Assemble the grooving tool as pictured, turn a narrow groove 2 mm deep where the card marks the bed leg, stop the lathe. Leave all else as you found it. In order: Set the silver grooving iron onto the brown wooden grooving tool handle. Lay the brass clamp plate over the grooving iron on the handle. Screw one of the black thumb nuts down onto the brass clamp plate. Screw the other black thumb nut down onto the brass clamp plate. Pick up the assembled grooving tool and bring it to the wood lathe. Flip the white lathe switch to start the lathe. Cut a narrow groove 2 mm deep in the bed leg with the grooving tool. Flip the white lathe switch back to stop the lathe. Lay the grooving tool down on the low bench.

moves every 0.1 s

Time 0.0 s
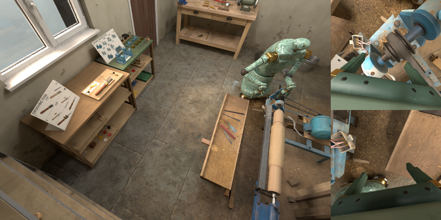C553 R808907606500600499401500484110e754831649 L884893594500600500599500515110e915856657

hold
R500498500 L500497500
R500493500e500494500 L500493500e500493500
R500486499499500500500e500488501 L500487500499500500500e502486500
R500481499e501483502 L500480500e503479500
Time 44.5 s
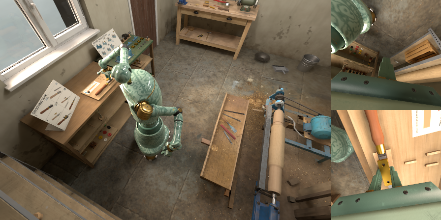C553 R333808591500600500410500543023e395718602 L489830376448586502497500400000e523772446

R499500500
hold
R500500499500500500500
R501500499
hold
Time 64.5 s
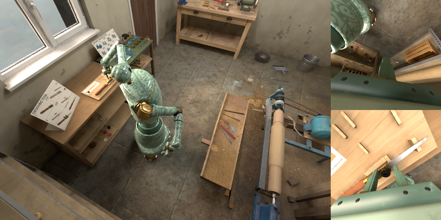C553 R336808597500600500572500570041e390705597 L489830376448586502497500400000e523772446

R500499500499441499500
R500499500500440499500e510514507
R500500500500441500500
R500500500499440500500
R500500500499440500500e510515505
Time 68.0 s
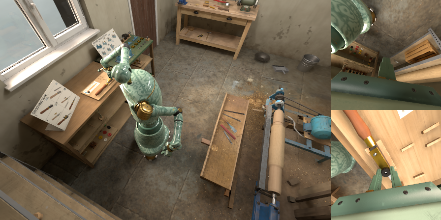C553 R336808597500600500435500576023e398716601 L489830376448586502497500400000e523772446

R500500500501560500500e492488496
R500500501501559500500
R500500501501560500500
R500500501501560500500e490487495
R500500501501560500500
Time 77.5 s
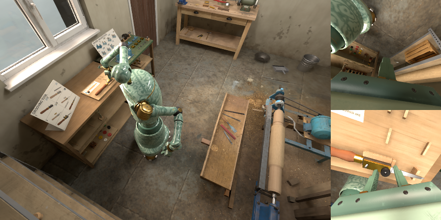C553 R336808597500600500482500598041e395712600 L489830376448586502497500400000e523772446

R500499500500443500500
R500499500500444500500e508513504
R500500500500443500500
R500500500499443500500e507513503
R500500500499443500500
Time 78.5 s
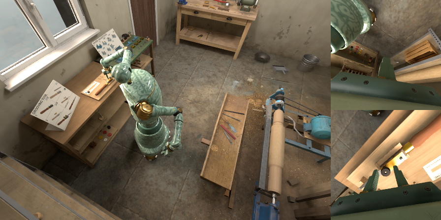C553 R336808597500600500425500434041e403726603 L489830376448586502497500400000e523772446

R500500500499467500500
R501500500500492500460
R500499500501521500460
R500499500501545500460e496491499
R500500500500556500500
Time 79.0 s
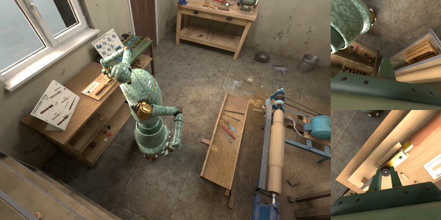C553 R336808597500600500411500454023e402725603 L489830376448586502497500400000e523772446

R500500500500557500500e495488498
R500500500501557500500
R500500500501557500500e494488498
R500500500501557500500
R500500500500557500500e493489497
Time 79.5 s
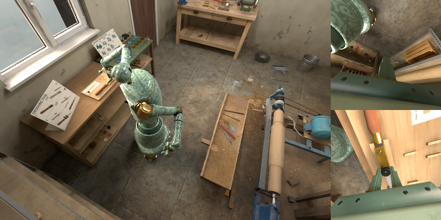C553 R336808597500600500417500555023e399718602 L489830376448585502497500400000e523772446

R500500500500557500500
R500500500500557500500e493489497
R500500500501557500500
R500500500501557500500
R500500500500557500500e492489495
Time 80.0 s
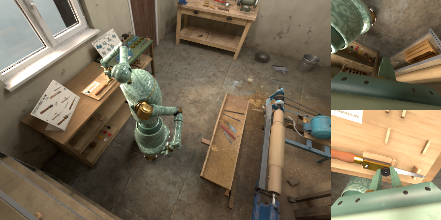C553 R336808597500600500507500600023e395711600 L489830376448585502497500400000e523772446

R500500501500557500500
R500500501501557500500e491489495
R500500501501557500500
R500500501501557500500
R500500501501557500500
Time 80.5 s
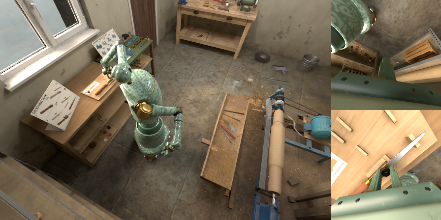C553 R336808597500600500590500544023e390705597 L489830376448586502497500400000e523772446

R500500501501557500500e489489493
R500500501501558500500
R500500501500558500500
R500500500501558500500
R500499500501558500500
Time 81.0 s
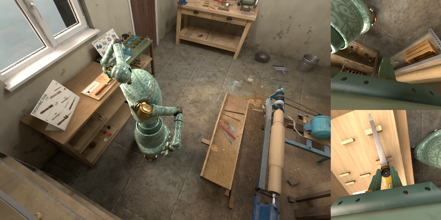C553 R336808597500600500582500443024e383698592 L489830376448585502497500400000e523772446

R500499500500554500500
R499499500500534500500
R499499501500513500500
hold
R500500501
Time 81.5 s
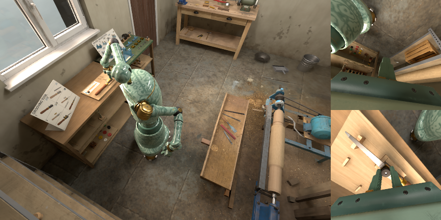C553 R336808597500600499553499415023e378695589 L489830376448586502497500400000e523772446

R500500501501501501500
hold
hold
R500499501500500500511
hold
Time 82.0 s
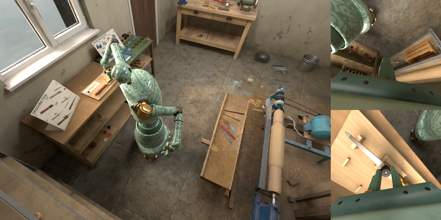C553 R336808597500600500553500415034e378695588 L489830376448586502497500400000e523772446

hold
R500500500
R500499500
R500494500
R499488499500499500500
R495484494500492500500e508495499
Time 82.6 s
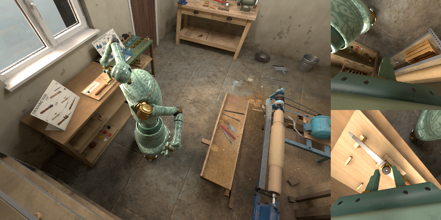C553 R336805597500600500554500416034e379693588 L489830376448586502497500400000e523772446

R489483489500483500500e506498501
R480489482500472500500e499505503
R473496476500462499500
R470501473500457499500
R470501472499457500500
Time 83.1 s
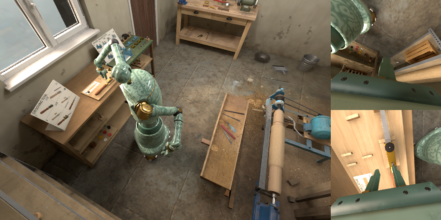C553 R323801585501600500593500463034e377697590 L489830376448586502497500400000e523772446

R470500472499457500500
R470500472499456500500
R470501472499457500500
R469501472499457501500e482535505
R470500472500457501500e482539504
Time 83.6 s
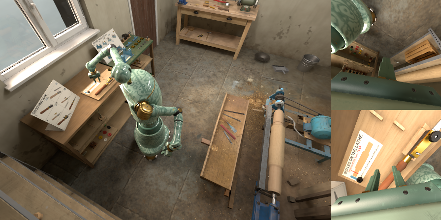C553 R307801570500600500590500543034e368712593 L489830376448586502497500400000e523772446

R470500472500456500500
R470501472500457500500
R469501471499458500500
R468501470499463500500
R468501471500470501500
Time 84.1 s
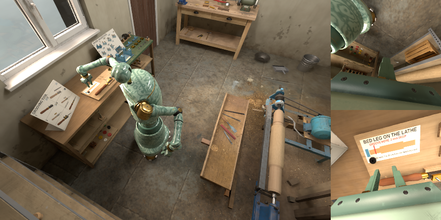C553 R290801555501600499537500593034e356742589 L489830376448586502497500400000e523772446

R472501474501482501500
R480499481501493501500
R490499490
hold
R500500500500500500500
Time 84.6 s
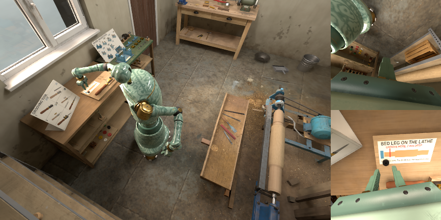C553 R283801549500600500527500596034e348755579 L489830376448586502497500400000e523772446

hold
hold
R500505500
R501511500
R501520500
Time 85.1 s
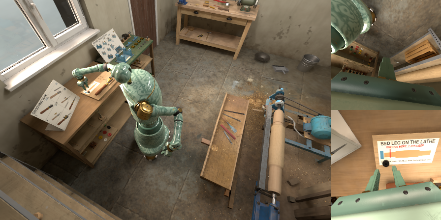C553 R283805548500600500526500596034e348756579 L489830376448586502497500400000e523772446

R500527500
R500527501
R500523501
R501517500
R501512500
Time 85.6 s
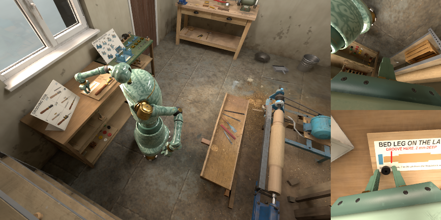C553 R283817549501600500526500596034e349761577 L489830376448586502497500400000e523772446

R500507500
R500504500
R500502500
R500500500500500500465
hold
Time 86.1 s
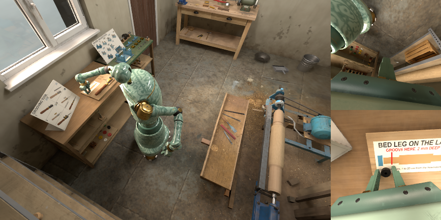C553 R283819549500600500526500596024e349762577 L489830376448586502497500400000e523772446

hold
hold
R501499500
R501494500
R500487500
R501478502
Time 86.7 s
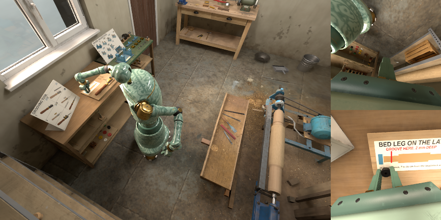C553 R283815549500600500526500596023e349761578 L489830376448586502497500400000e523772446

R504471504500499500500
R513471509500493500500
R522475514500485500500
R528480517499475499500
R530483518499466499500
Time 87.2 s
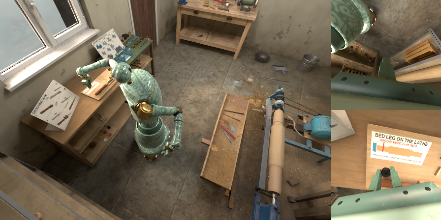C553 R293802555500600500499500600023e355746588 L489830376448586502497500400000e523772446

R530488518499462499500e521428516
R531492518500461499500
R532496519499461499500
R532499520499461499500
R532500520499461499500
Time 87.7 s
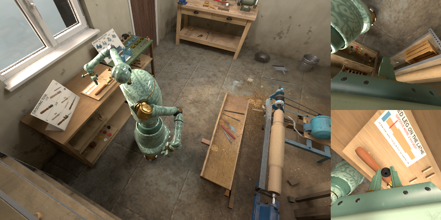C553 R309800564500600500433500574023e367715593 L489830376448586502497500400000e523772446

R531500519500463500500
R524500514500471500500
R516500510500480499500
R508500505500490499500
hold
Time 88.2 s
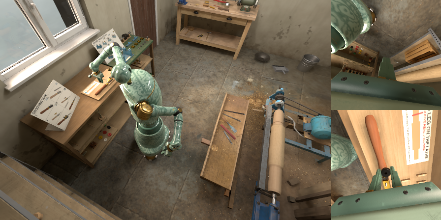C553 R319800570500600500410500543023e376709594 L489830376448586502497500400000e523772446

hold
R500500500500500500500
hold
R501500501
R503500504
R506500508
R511500514
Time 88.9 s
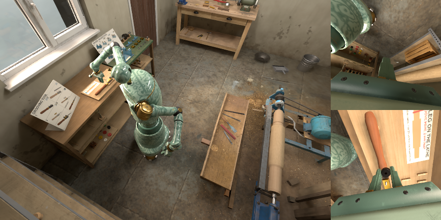C553 R320801572500600500410500543023e377708594 L489830376448586502497500400000e523772446

R515500519
R517501522
R518502522
R516503519
R513503516
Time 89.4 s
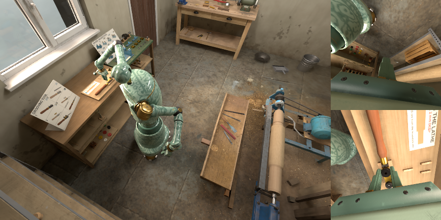C553 R328802582500600500410500543023e385703595 L489830376448586502497500400000e523772446

R508503510500499500500
R503503505
hold
hold
R500501500
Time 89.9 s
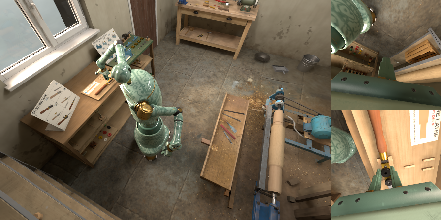C553 R330803585500600500409500542023e386703595 L489830376448586502497500400000e523772446

R501502500
R501504500
R500506500
R500507500
R500506500
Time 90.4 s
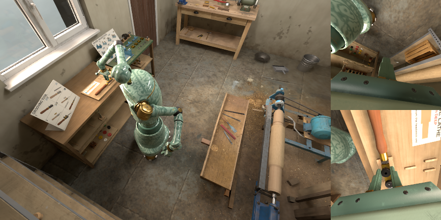C553 R330806585500600500409500542023e385705595 L489830376448586502497500400000e523772446

R500505500
R500503500
hold
hold
hold
R500501501
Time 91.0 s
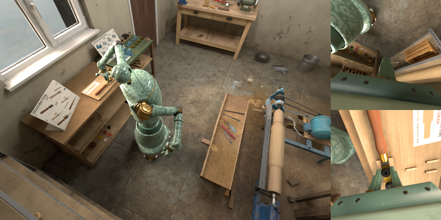C553 R330807585500600500409500542023e384705596 L489830376448586502497500400000e523772446

R500502501500504500500
R501502501501523500500e497498499
R501502501501544500500
R500502501500554499500
R500502501500555499500
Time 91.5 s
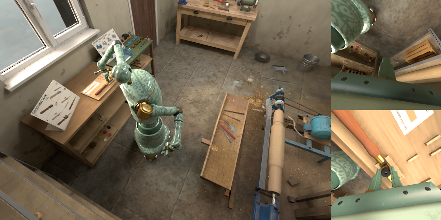C553 R330807585500600500443500582023e382703594 L489830376448585502497500400000e523772446

R501502501501555500500
R501502501501556500500
R500502501500556499500
R500502501500556499500
R501502501501556500500
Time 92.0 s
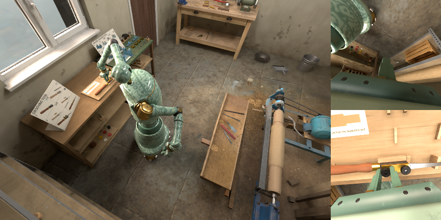C553 R330807585500600500540500592023e375696588 L489830376448585502497500400000e523772446

R501502501501556500500
R500502501501556500500
R500502501501556500500
R500502501501556500500
R500502501501556499500e491498493
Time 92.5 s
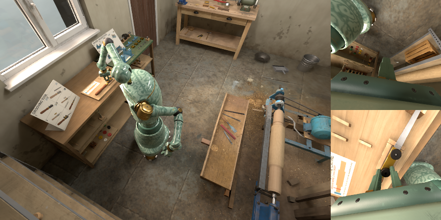C553 R330808585500600500599500513023e367691580 L489830376448586502497500400000e523772446

R500502501501556500500e497501498
R500502501501556500500e497500498
R500502501500556500500
R500502501500552500500
R500502501501533500500
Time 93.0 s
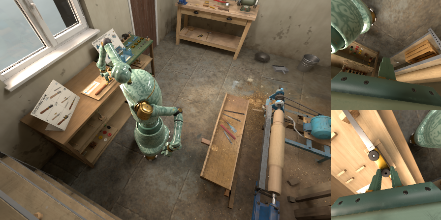C553 R330808585500600499564500423023e364690577 L489830376448585502497500400000e523772446

R500502501501513500500
hold
hold
R500501501500475500518
R500501501500451500500
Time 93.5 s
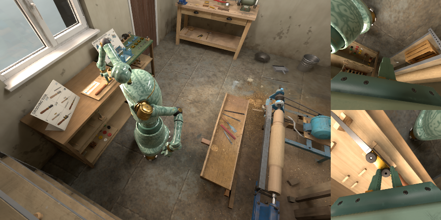C553 R330808585500600500566500425038e364690577 L489830376448586502497500400000e523772446

R500500501499441500500
R500499500500441500500
R500500500500440500500
R500500499500440499500
R500500500500441499500
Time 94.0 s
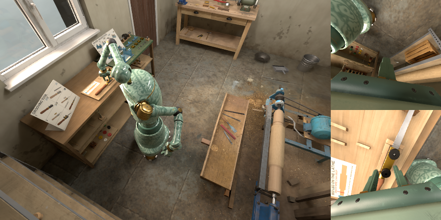C553 R330808585500600500597500526041e374695587 L489830376448586502497500400000e523772446

R501500500499441500500
R500500500499441500500
R500500500500440500500
R500500500500440500500
R500500499499441499500e511513510
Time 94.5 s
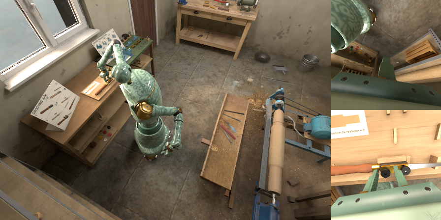C553 R330808585500600500520500598041e381702593 L489830376448586502497500400000e523772446

R500500500500441499500
R500500500500441500500
R500499500499441500500e510512507
R500500500499441500500
R500500500500441500500
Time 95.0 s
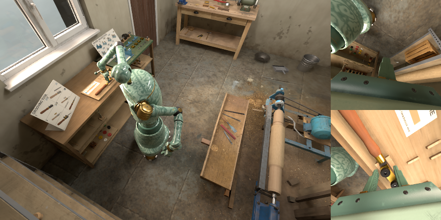C553 R330808585500600500422500563041e386709598 L489830376448586502497500400000e523772446

R500500500500440500500
R501500500500440500500e508513506
R500499500499440500500
R500499500499441500500
R500500500500441500500
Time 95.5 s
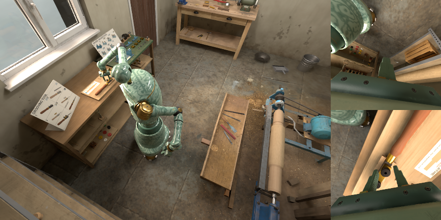C553 R330808585500600500409500458041e390714600 L489830376448586502497500400000e523772446

R500500500500440500500e504510503
R500500500500440500500
R500499500499440500500e505511503
R500499500499441500500
R500500500500441500500
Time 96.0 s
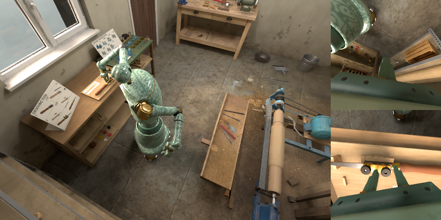C553 R330808585500600500497500400041e392719602 L489830376448586502497500400000e523772446

R500500500500445500500e503509502
R500500500500465500500
R500500500500491500460
R501500500500523500460
R500499500500547500460e498495499
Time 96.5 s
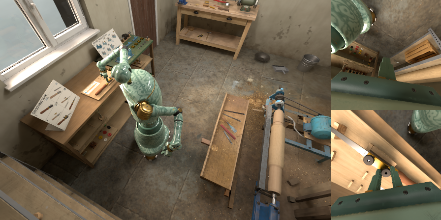C553 R330808585500600500536500407023e393721602 L489830376448586502497500400000e523772446

R500499500500558500500
R500499500500560500500
R501499500501560500500
R500499500501560500500e496491497
R500499500500560500500
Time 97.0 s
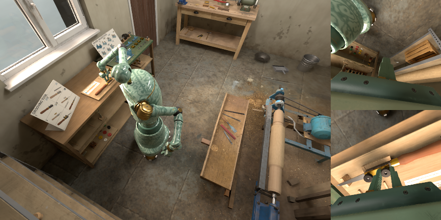C553 R330808585500600500433500425023e390716601 L489830376448586502497500400000e523772446

R500499500500560500500
R500500500501560500500e495490497
R500500500501560500500
R500500500501560500500
R500499500501559500500
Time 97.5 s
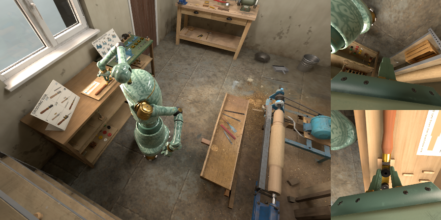C553 R330808585500600500404500527023e387711598 L489830376448585502497500400000e523772446

R500499500501559500500e495491496
R500500500500560500500
R500500500500560500500
R500500500501559500500
R500500501501560500500
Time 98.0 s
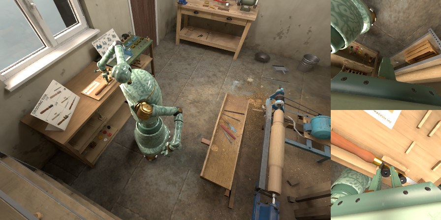C553 R330808585500600500481500598023e383705595 L489830376448585502497500400000e523772446

R500499501501560500500e492490493
R500499501501559500500
R500499501501560500500
R500499501501560500500
R500499501501560500500
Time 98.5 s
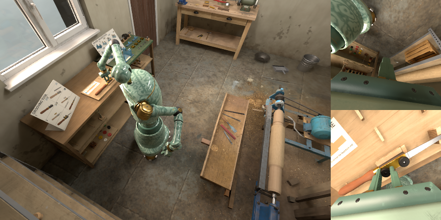C553 R330808585500600499579500561023e377699590 L489830376448586502497500400000e523772446

R500499502501560500500
R500499502501560500500
R501499502501560499500
R501499502501559499500
R501499502501559499500
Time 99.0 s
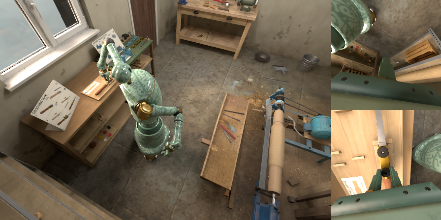C553 R330808585500600499590500457023e369692582 L489830376448586502497500400000e523772446

R501499501502556500500
R501499501501536500500
hold
hold
R501499501500475499519
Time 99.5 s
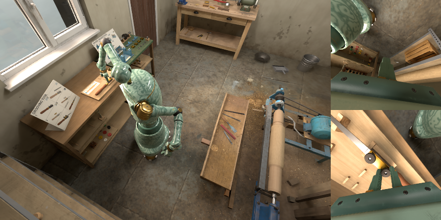C553 R330808585499600499555500417023e364690577 L489830376448586502497500400000e523772446

R501498501500451499500
R501498501500441500500
R501500500500440500500
R500500500499440500500
R500500500499441500500
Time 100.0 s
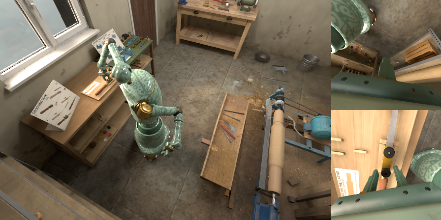C553 R330808585500600500600500504042e373695586 L489830376448586502497500400000e523772446

R500500500500441500500
R500500499500441499500
R500500499500440499500
R500500500499440500500
R501500500499441500500
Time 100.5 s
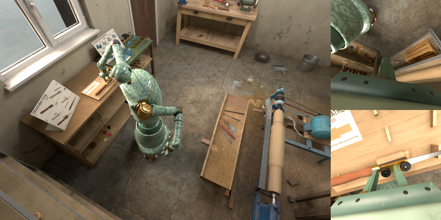C553 R330808585500600500541500591042e380701593 L489830376448586502497500400000e523772446

R500500500500441500500e511514510
R500500500500440500500
R500500500500441500500
R500500500500441499500
R500499500499440499500e508513506
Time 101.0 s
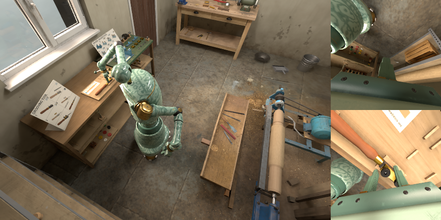C553 R330808585500600500438500578042e385708597 L489830376448586502497500400000e523772446

R500499500499440500500
R500500500499441500500
R500500500500440500500
R500500500500440500500e507511505
R500499500500441500500
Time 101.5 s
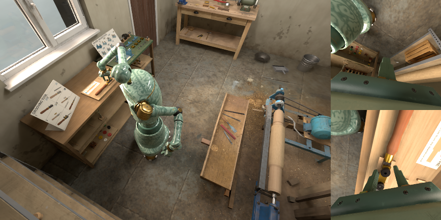C553 R330808585500600500402500479042e389714600 L489830376448586502497500400000e523772446

R500499500499441500500
R500500500499440500500e505509503
R500500500500440500500
R501500500500440500500e506511503
R500499500499440500500
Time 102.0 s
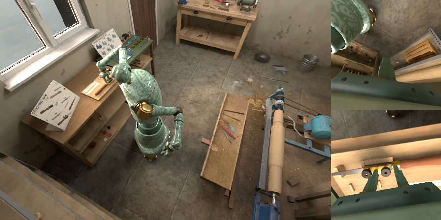C553 R330808585500600500476500403042e392719601 L489830376448586502497500400000e523772446

R500499500499441500500
R500500500500445500500e505511503
R500500500500465500500
R500500500500491500460
R501500500500523500460
